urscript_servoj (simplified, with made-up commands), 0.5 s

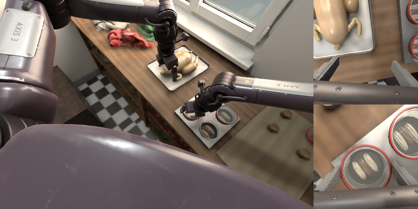R joints 88 26 -116 106 -54 -22 141, 447 -48 54, 25 12 -96, 42 -91 0, 99. L joints 102 30 -114 87 -63 9 102, 562 119 160, 12 -12 -99, -73 -68 0, 110. Torso joints 749. Base. Camera 117 22 660, 44 16 -89, 34 -94 0
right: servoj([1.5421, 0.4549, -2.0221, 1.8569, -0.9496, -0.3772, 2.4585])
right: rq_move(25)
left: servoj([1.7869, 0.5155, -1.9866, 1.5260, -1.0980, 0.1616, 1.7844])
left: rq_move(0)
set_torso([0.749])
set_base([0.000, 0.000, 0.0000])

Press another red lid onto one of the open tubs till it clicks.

right: servoj([1.5222, 0.4505, -2.0307, 1.8383, -0.9290, -0.3872, 2.4404])
right: rq_move(47)
left: servoj([1.7859, 0.5130, -1.9872, 1.5203, -1.0979, 0.1643, 1.7819])
set_base([0.000, 0.000, 0.0002])
